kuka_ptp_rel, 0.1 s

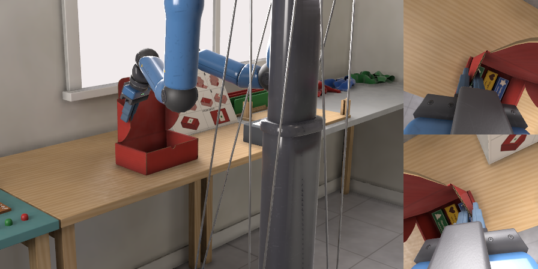R joints -21 6 99 -10 -82 26, 541 -80 183, 42 -2 -91, -9 -100 -2, 12. L joints -17 0 106 -14 -86 37, 509 146 183, 39 14 -91, 37 -93 2, 12. Torso joints 831. Base. Camera -1184 1132 675, 76 -59 -27, -61 -79 1

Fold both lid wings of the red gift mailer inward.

R: PTP_REL {A1 -1.31, A2 0.62, A3 -0.74, A4 -1.84, A5 -0.98, A6 5.66}
R: GRIP(11.7)
L: PTP_REL {A1 -1.31, A2 0.91, A3 -0.99, A4 -1.58, A5 -1.37, A6 5.52}
L: GRIP(11.5)
